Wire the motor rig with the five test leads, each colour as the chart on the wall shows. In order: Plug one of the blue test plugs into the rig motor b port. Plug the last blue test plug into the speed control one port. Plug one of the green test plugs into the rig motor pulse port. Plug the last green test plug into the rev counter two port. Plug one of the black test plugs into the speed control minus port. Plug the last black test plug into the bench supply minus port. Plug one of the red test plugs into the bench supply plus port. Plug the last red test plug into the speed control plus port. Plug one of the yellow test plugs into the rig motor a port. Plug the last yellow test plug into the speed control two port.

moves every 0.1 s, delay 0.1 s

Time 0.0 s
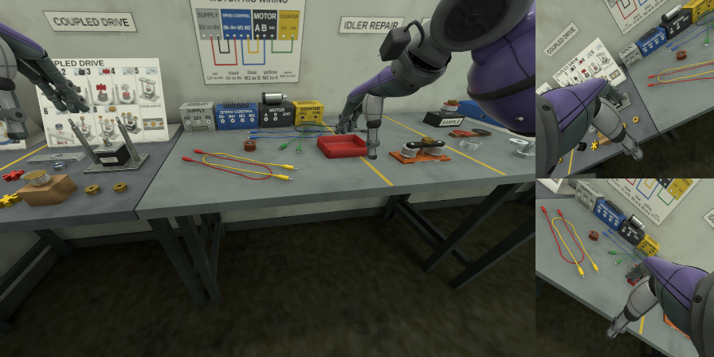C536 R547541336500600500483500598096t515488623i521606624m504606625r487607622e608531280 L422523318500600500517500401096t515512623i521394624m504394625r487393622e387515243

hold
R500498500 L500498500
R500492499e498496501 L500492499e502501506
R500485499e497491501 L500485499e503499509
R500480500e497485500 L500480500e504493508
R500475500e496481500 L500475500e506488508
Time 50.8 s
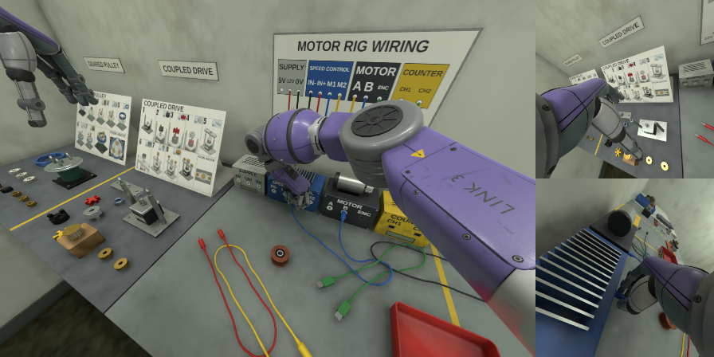C536 R523601351500600500587500450009t515535624i524559626m506559625r490540566e542530307 L420522326500600500517500401096t515512623i521394624m504394625r487393622e394528261

Rt500501499i500498499m501500500
Rt501514495i499491497m500495497r500500499
Rt503528489i498486495m499489494r500500497
Rt505536482i496481492m498484491
R502500504r500500497
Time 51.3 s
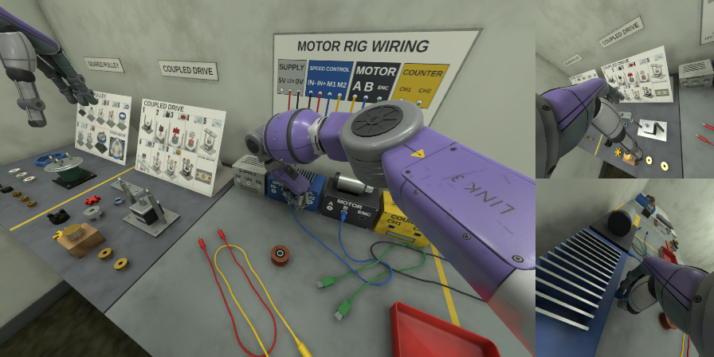C536 R523601351500600500587500450006t515537624i524558625m507557625r490541565e542530307 L420522326500600500517500401096t515512623i521394624m504394625r487393622e394528261

R504500507r500500497
R505500509
R506500511t507533483m505486492r500500497
R506500511
R506500511m503484492r500501497
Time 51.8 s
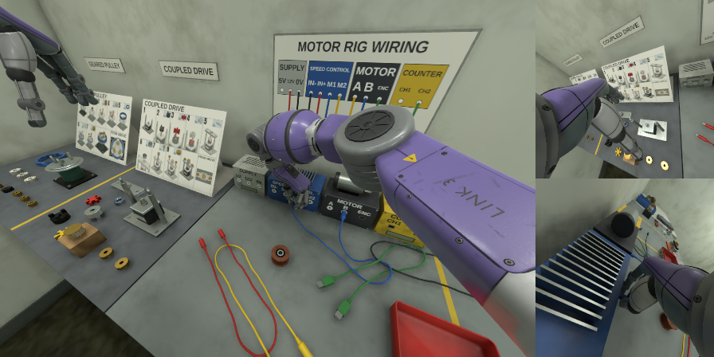C536 R524601353500600499587500450005t511538623i521559625m502557625r490541560e540532307 L420521326500600500517500401096t515512623i521394624m504394625r487393622e395528262

hold
R506500509
Rt507533483r500501498
R505500507
hold
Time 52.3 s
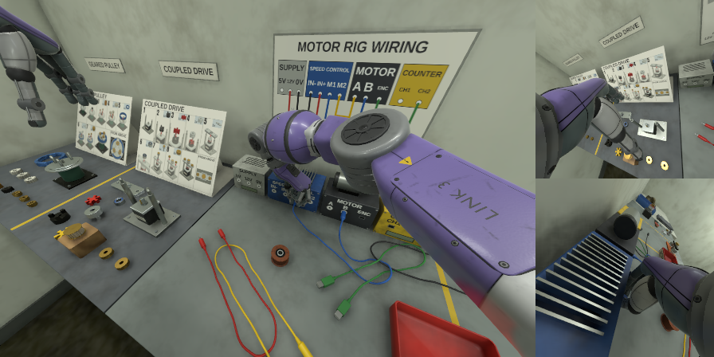C536 R524601354500600499587500450005t509538623i522558625m510559626r490542557e540533307 L420521326500600500517500401096t515512623i521394624m504394625r487393622e395528262

hold
R503500504t509531486i499483493m495483492r500501500
R501500501t508523491i499486495m495487494
R500500498t507519493i499489496m496489495
R499500497t507516495i498491497m498491496
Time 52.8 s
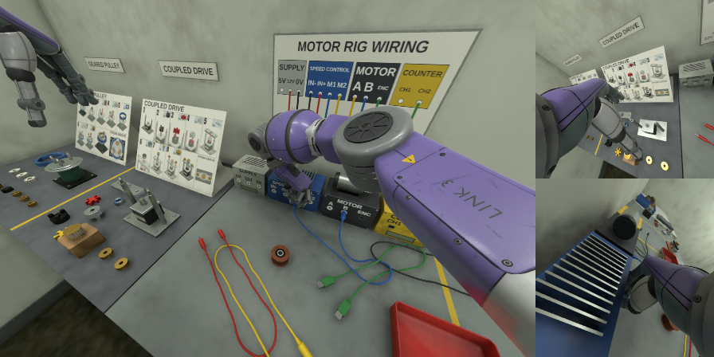C536 R524600353500600500586500450006t510538623i524558625m507559626r490543556e540532307 L420521326500600500517500401096t515512623i521394624m504394625r487393622e394528262

R499500497t505513496i499491497m500494497
Rt503510497i499493498m500496498
Rt504510497m500495498
hold
Rt503509497i498494498m500496498
Rt503505499i499497499m500499499r500499502
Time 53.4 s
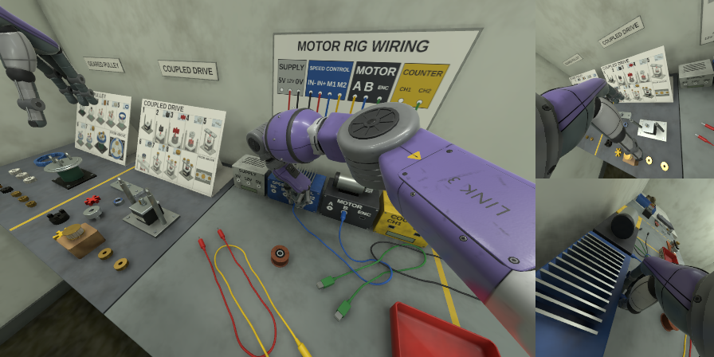C536 R524600352500600500587500450006t513536624i524559626m506558625r490543556e541531307 L420522326500600500517500401096t515512623i521394624m504394625r487393622e394528261

Rt502496500i500504500m500506500r500499505
Rt502490500i500509499m500510500r500497509
Rt501489500i500509499m500510500
Rm500506500r500499505
Rt500497500m500502500
hold
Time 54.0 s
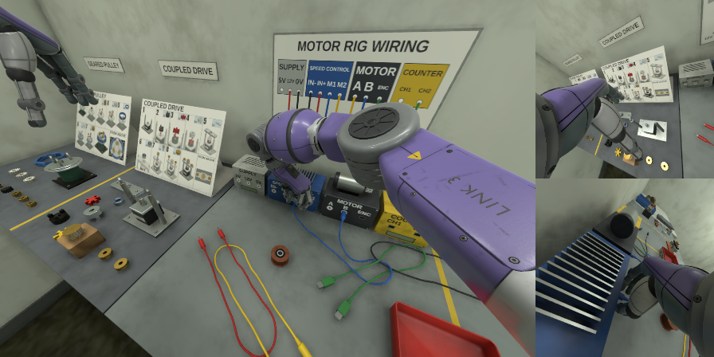C536 R524600352500600500587500450027t515526624i524568625m506568625r490540565e541531307 L420522326500600500517500401096t515512623i521394624m504394625r487393622e394528261

R500499500500499500500
R499490498500495500500
R499481496500489500500
R498480494500481500500
R497484492500475500500e515472497
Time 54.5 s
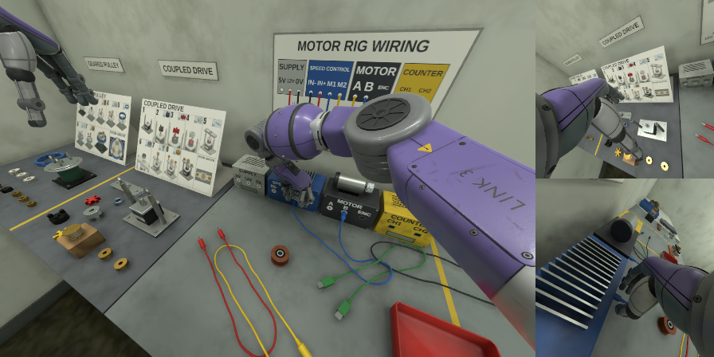C536 R524596351500600500590500457028t515525624i524569625m506569625r490540566e544527307 L420522326500600500517500401096t515512623i521394624m504394625r487393622e394528261

R496489490500473500500
R496492490500472500500
R496494490499471500500
R496494490499472500500
R496495489500472500500
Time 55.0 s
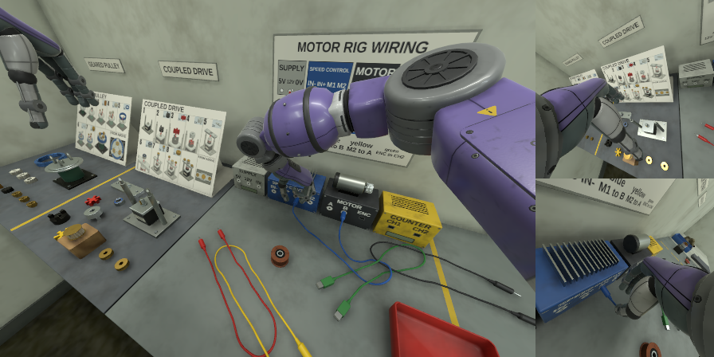C536 R522591347500600500600500507028t515525624i524569625m506569625r490540566e552515305 L420522326500600500517500401096t515512623i521394624m504394625r487393622e394529261

R496497489500472500500
R496498489500472500500
R496498489500472500500e516487493
R497499489499472500500e517489493
R496499489499472500500e524501496
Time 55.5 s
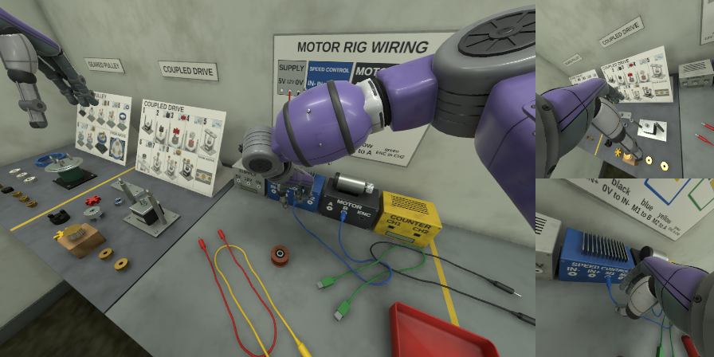C536 R519589341500600500582500557028t515525624i524569625m506569625r490540566e561508302 L420522326500600500517500401096t515512623i521394624m504394625r487393622e394529261

R496499489500472501500e527505496
R497501490500472501500
R497500490500472500500
R496500489500473500500e523506494
R496501489500472500500e529510493
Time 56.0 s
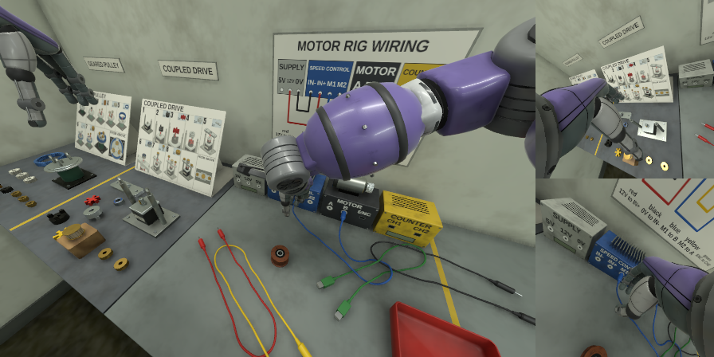C536 R517588335500600500542500591028t515525624i524569625m506569625r490540566e573507299 L420521326500600500517500401096t515512623i521394624m504394625r487393622e394528261

R497501491500472500500e527509492
R497501491500473500500e524505491
R497501492500477501500e519503491
R498502495500486501500
hold
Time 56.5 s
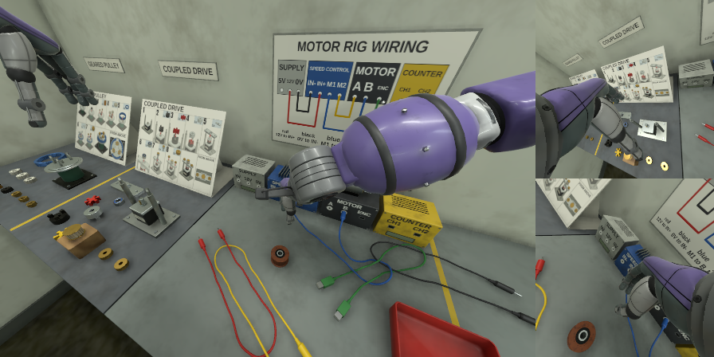C536 R515589330500600501492499600028t515525624i524569625m506569625r490540566e586511295 L420522326500600500517500401096t515512623i521394624m504394625r487393622e394528261

hold
hold
B499499501
B495495504
B489489509
R502499499500500500500 B483482514
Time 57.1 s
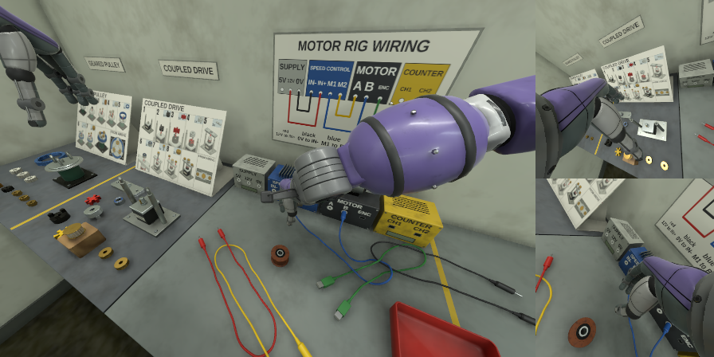C536 R515589329500600500489500599028t515525624i524569625m506569625r490540566e588511294 L421522326501600500517500401096t515512623i521394624m504394625r487393622e395528261

B479477517
B474473521
R500500500 B471469524
B469466526
B467465527
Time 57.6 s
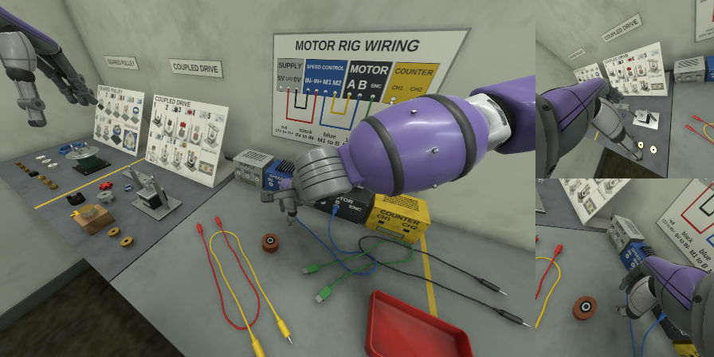C536 R515589329500600500489500599028t515525624i524569625m506569625r490540566e588511294 L421522326501600500517500401096t515512623i521394624m504394625r487393622e395528261

B466464528
B467464528
B468465527
B470468525
B473471523
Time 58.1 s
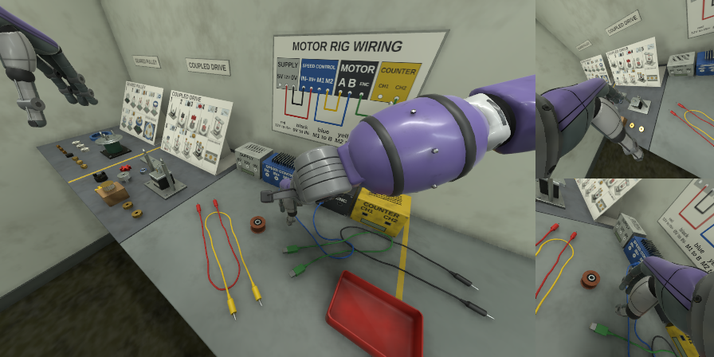C536 R515589329500600500489500599028t515525624i524569625m506569625r490540566e587511294 L420521326500600500517500401096t515512623i521394624m504394625r487393622e394528262

B478476519
B482480515
B486485511
B492492506
hold
